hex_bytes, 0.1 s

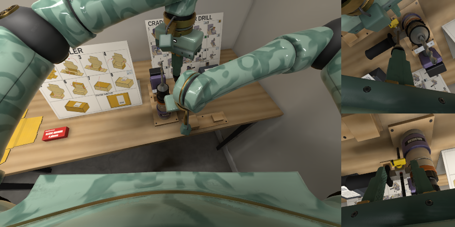R 29 391 266, -10 90 43, -97 0 -23, 42. L 19 267 316, 0 100 0, -85 0 53, 0. Base. Camera 554, 0 86 51, 100 0 0

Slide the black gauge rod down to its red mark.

7F18008638008008009EF80A7F9773800800800FF6800800800
